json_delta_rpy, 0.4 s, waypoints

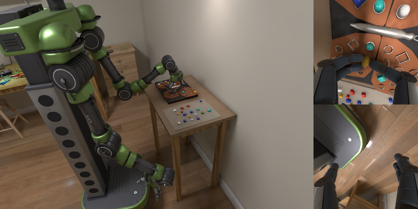R 257 -248 456, -29 8 -95, 73 -63 -28, 126, tips 0 -75 146, 12 74 147, -12 74 147. L 534 228 810, -13 -4 -99, 95 28 -14, 13, tips 0 16 129, 12 -14 131, -12 -14 131. Base. Camera 329 -868 1505, 5 81 -58, 99 -12 -9

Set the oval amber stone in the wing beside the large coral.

{"right": {"position": {"x": 0.0, "y": -0.2, "z": -0.2}}, "left": {"position": {"x": 0.0, "y": 0.2, "z": 9.0}, "rotation": {"roll": -0.1, "pitch": 0.3, "yaw": 0.0}, "grip": 0.13, "thumb": {"thumb_x": 0.0, "thumb_y": 1.5, "thumb_z": 0.2}, "index": {"index_x": 0.0, "index_y": -2.5, "index_z": 0.0}, "middle": {"middle_x": 0.0, "middle_y": -2.5, "middle_z": 0.0}}, "base": {"forward": 0.0, "left": -0.1, "turn_left": 0.0}}
